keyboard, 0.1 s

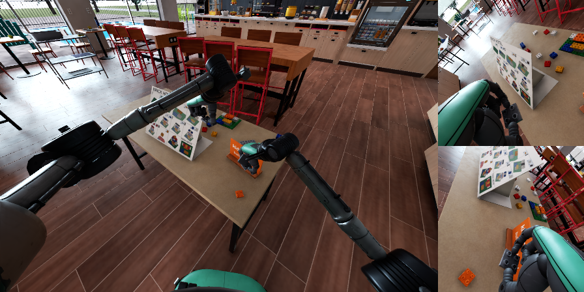R 105 465 363, 0 100 0, -39 0 92, 15, tips 17 26 107, 18 68 108, 7 44 63, -10 42 56, -22 42 51. L -48 316 452, 0 100 0, 62 0 -78, 16, tips 17 -26 106, 17 -68 107, 6 -45 63, -10 -43 56, -22 -42 51. Base. Head 7 40. Camera 1351, -1 70 72, 100 1 0

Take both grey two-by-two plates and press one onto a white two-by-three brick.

R> x15 L> x15 B 3 -22 1.6
